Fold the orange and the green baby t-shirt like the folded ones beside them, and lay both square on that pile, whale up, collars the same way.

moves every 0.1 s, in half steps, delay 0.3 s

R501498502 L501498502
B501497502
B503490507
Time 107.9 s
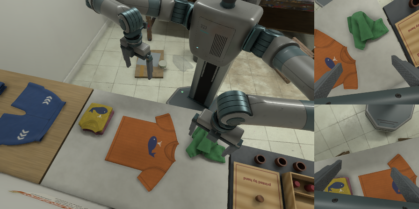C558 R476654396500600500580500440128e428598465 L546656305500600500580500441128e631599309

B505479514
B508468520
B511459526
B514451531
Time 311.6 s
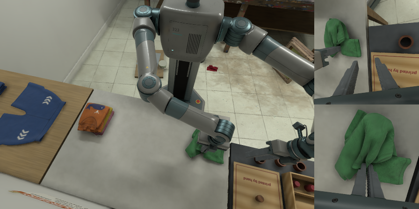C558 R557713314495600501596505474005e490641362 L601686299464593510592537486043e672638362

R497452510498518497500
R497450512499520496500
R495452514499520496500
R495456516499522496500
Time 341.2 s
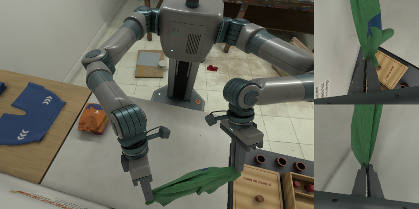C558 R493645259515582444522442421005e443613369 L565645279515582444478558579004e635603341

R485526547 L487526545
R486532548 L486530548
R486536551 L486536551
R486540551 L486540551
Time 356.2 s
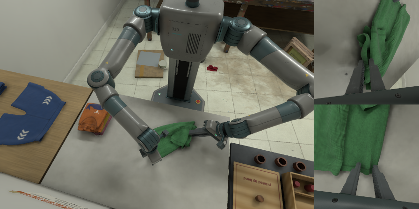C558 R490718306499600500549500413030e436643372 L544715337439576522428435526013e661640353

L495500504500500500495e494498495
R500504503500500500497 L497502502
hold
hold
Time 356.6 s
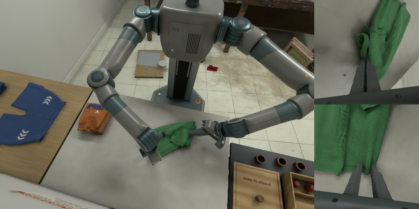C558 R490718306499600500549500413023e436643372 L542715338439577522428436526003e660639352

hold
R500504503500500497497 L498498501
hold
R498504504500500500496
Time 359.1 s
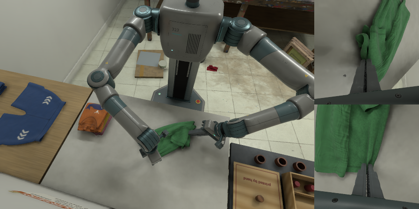C558 R490718306500600500549500413004e436643372 L542716338440577521428436526003e660639352

R498502504
L500498500
L503498500
R500500503 L504498499
R500498503 L504496499
R500496503 L506496498
R500492503 L508494497
R498490501 L510492497
R498486501 L510490497
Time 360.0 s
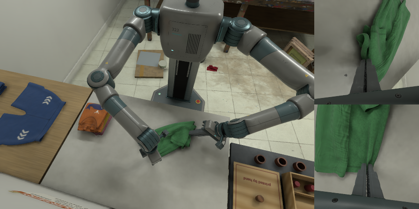C558 R490718306500600500549500413004e436643372 L543715338440577522428436526003e660639352

R500484500 L512488496
R500482500 L511488494
R500480500 L511486494498500501500
R500478500 L511482494493502500500
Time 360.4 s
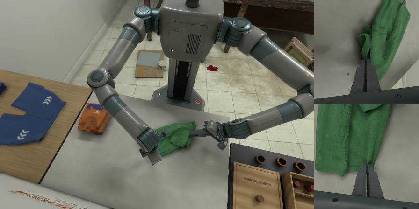C558 R490717306500600500549500413004e436642372 L545714337440577521428436526003e662639353

R500474500499502498500 L512480493486502501500
R500468497 L512476493474504499500
R499464496496504498500 L514472495464506499500
R498460494496506498500 L511464494457508500500
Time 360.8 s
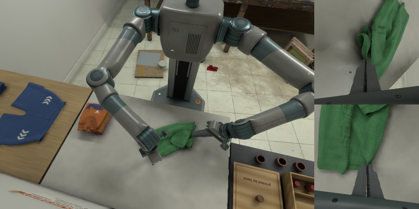C558 R490714306500600500549500413004e436640372 L547712335439577521428436527003e663638354

R498458494496506498500 L511460494456508498500
R498454494497506500500 L510454493454508500500
R497452492497506500500 L510454493454508500500e527476522
R497450492497506500500 L510450493456508501500
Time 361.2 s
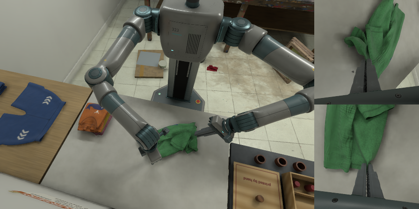C558 R490707304501600498547498412004e435637372 L550707334440580505429444543003e669633359

R498450494496506498500 L508450494457508500500
R498448497 L505448494457508500500
R497448500498504497500 L504448495460508500500
R498448501498506497500 L504450495470510500500
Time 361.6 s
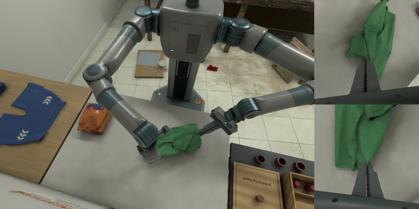C558 R490699303501600496544496410004e435632371 L552699332440579486432458560003e674630363

R498448501496506498500 L504450492480514500500
R497446502496506498500 L504448492486516498500
R495448504496506498500 L502446493489518498500e506472508
R494446505496506498500 L502444493489516498500e502470506
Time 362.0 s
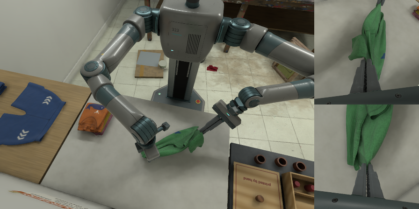C558 R490690302502600495541494409004e434628372 L553690331439574473435473571003e677628366

R493444508496506498500 L500444493489516498500
R493442508497506500500 L502444493489516498500
R492442506497506500500 L502442493489518498500
R494442505496506498500 L501440492489518498500
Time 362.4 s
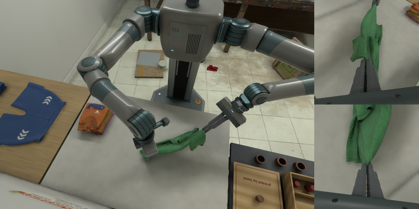C558 R489681302503600492537491408004e432623373 L554681329436573474443479579003e678623368

R492442506496506498500 L500440493489518498500
R493442508496506498500 L498442494489516498500
R493442508496506498500 L499442496490516497500
R495444506496506498500 L499442496490516497500
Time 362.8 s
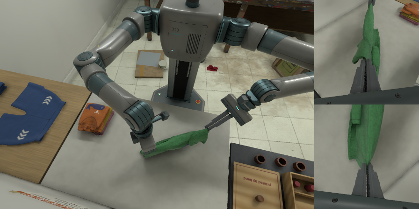C558 R488671303503599490534489407004e431617374 L554671327434572476452485586003e679620369

R495442506 L500444497492516499500e497480500
R496444505496504498500 L500444497492512499500e497478500
R496444505494504499500 L500444497494510499500
R498444507494504499500 L500444497494508499500
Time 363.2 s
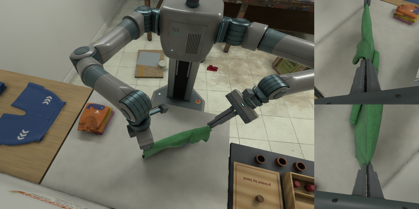C558 R487661304504599487530487406004e430612375 L554661325433571478460491591003e679617370

R496446508494504499500 L499444498497508500500
R498444507 L499444498497506500500
R496446505496504498500 L499444498497506500500
R498446507496504498500 L499446498496506498500
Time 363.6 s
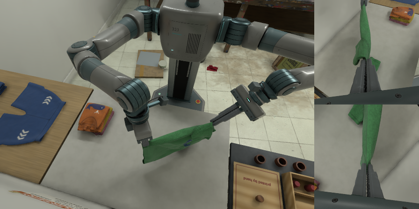C558 R487653304504599485529484405004e430608376 L555653325432571480466494594003e679614370

R498446507494504499500 L500446497496506498500
R496448508494502499500 L500448500496506498500
R498452507494502499500 L500452500497506500500
R498456507496502498500 L498456501497506500500e492482496
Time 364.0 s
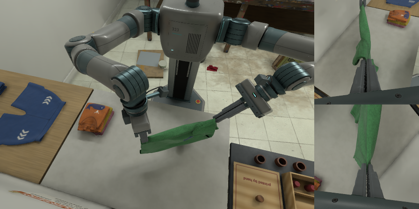C558 R487643305505598482526481405004e430602378 L555643324432571481470496595003e677611369

R499460506496504498500 L498458501497504500500
R498462504 L498464501497504500500
R498466504497502500500 L498466501497504500500
R498470507497502500500 L498470501497504500500
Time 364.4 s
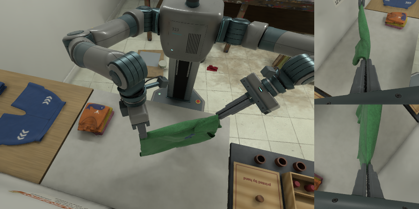C558 R487635306505598479525479406004e430598379 L555635323431571482473498596003e676608369

R499474506 L498474501
R498478507 L498478501497502500500
R498482504497500500500 L500480503
R498486504 L500484503500502500500
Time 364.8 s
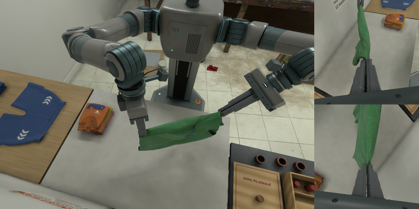C558 R487629306505597477523477406004e430595380 L555629323431571483475499597003e675606368

R498488504 L498488504500502500500
hold
L497496502
hold
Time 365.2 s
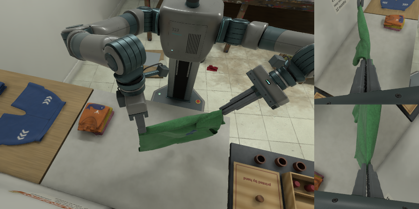C558 R487626306505597476523476406004e430594380 L555626323431570483476500597003e675605368

R500498503
hold
hold
hold
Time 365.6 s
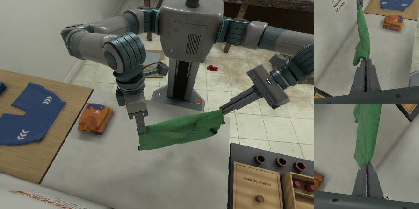C558 R487626306505597476523476406004e430594380 L555626323431570484477500597003e675605368

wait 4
R499498498499502498500 L500498500
R501498494 L501498494
R500500487497502500500 L502498486
R501500482494500499500 L503498478
R503500475494500499500 L505498471500502500500
